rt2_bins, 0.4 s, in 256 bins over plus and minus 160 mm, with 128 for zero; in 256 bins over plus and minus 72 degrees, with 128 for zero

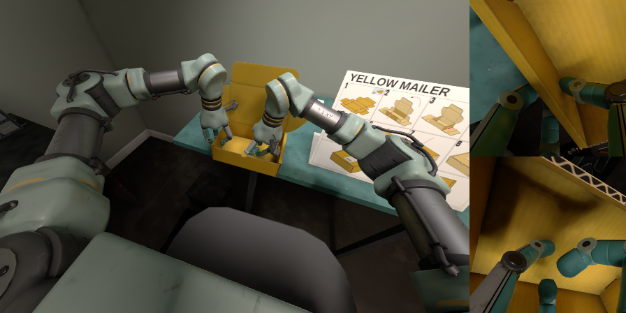R 494 55 17, 2 14 -99, 12 98 14, 10, tips 0 1 147, 16 9 108, -17 9 108. L 483 216 38, 0 1 -100, -4 -100 -1, 5, tips 0 22 143, 5 1 148, -5 1 148. Base. Head 17 49. Camera 98 25 442, 63 19 -75, 30 -96 0

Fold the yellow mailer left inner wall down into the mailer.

0 129 128 141 128 127 129 221 128 128 128 128 128 128 128 128 128 128 128 128 128 128 128 190 128 128 128 128 128 128 128 128 128 128 128 128 128 128
